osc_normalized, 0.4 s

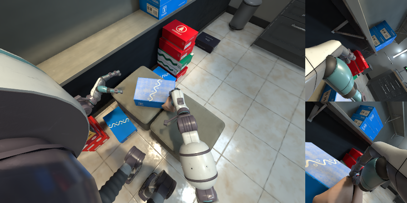R 582 142 553, 44 37 -82, 62 53 57, 0, tips 21 51 151, 35 64 154, 6 63 153. L 411 434 648, 78 -63 -3, -63 -78 4, 119, tips 21 13 152, 30 -130 154, 6 -130 154. Base. Head 37 65. Camera 226 37 1207, 33 26 -91, 61 -79 0

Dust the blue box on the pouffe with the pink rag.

[0.104, 0.087, -0.185, 0.015, -0.002, 0.001, 1.00, 0.001, 0.007, 0.000, -0.001, -0.008, -0.004, -0.004, -0.008, -0.004, 0.000, 0.000, 0.000, 0.000, 0.000, 0.000, -1.00, 0.000, 0.000, 0.000, 0.000, 0.000, 0.000, 0.000, 0.000, 0.000, 0.000, 0.000, 0.000, 0.000, 0.000]
